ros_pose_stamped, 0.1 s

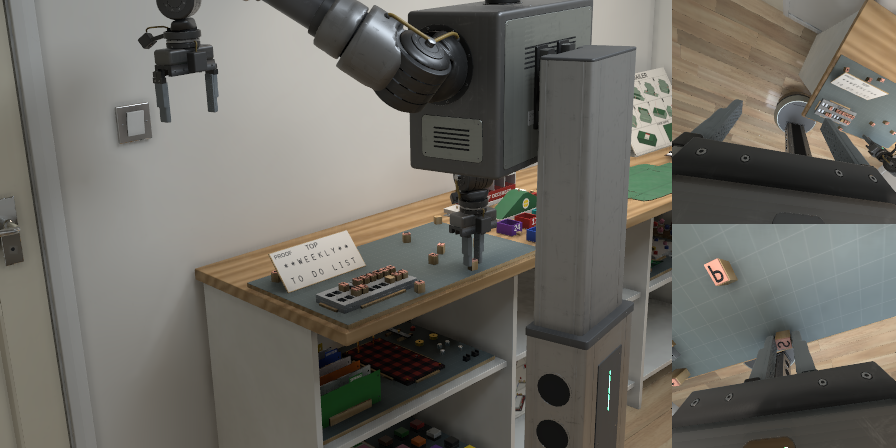R 292 -315 37, 1 0 -100, -29 -96 0, 23. L 563 289 473, 0 0 -100, 0 -100 0, 110. Base. Camera -715 1408 750, 61 -74 -30, -78 -63 -4
right_pose: {position: {x: 0.2919, y: -0.3149, z: 0.0374}, orientation: {x: -0.989, y: 0.145, z: -0.002, w: 0.000}}
right_gripper: {position: 0.0229}
left_pose: {position: {x: 0.5632, y: 0.2887, z: 0.4726}, orientation: {x: 1.000, y: 0.000, z: 0.000, w: 0.000}}
left_gripper: {position: 0.1100}
base: {forward: 0.0000, left: 0.0000, turn_left: 0.000}

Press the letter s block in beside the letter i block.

right_pose: {position: {x: 0.2921, y: -0.3149, z: 0.0379}, orientation: {x: -0.990, y: 0.143, z: 0.000, w: 0.001}}
right_gripper: {position: 0.0081}
left_pose: {position: {x: 0.5633, y: 0.2890, z: 0.4724}, orientation: {x: 1.000, y: 0.000, z: 0.000, w: 0.000}}
